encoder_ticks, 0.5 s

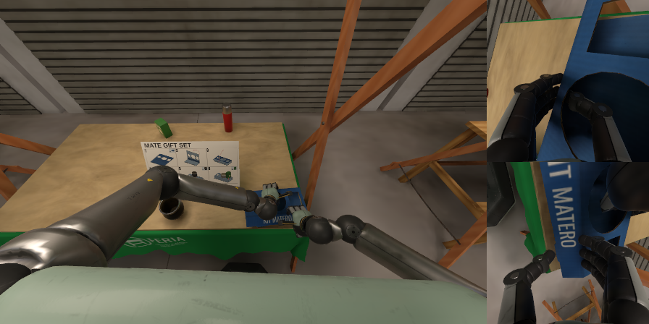R joints -3 53 -40 130 -39 -67 94, 371 -211 53, 43 2 -90, 90 7 43, 38, tips 0 -30 145, 23 25 146, 0 26 146, -23 29 147. L joints 57 6 -111 87 -10 -61 141, 512 -136 27, 66 -26 -70, -74 -32 -59, 0, tips 0 -3 139, 23 -14 147, 0 -18 147, -23 -21 146. Torso joints 803. Base. Head 2 52. Camera 128 1 759, 61 2 -79, 3 -100 0
2019,2652,1597,3524,1604,1288,3120,38,0,-30,145,23,25,146,0,26,146,-23,29,147,2698,2120,785,3033,1936,1349,3656,0,0,-3,139,23,-14,147,0,-18,147,-23,-21,146,803,0,0,2048,2070,2640

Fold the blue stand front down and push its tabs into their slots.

2043,2677,1529,3516,1764,1298,3014,32,0,-27,144,23,32,146,0,32,147,-23,27,146,2695,2119,783,3037,1935,1349,3656,0,0,-13,133,23,1,140,0,-3,141,-23,-7,142,803,0,0,2048,2069,2640
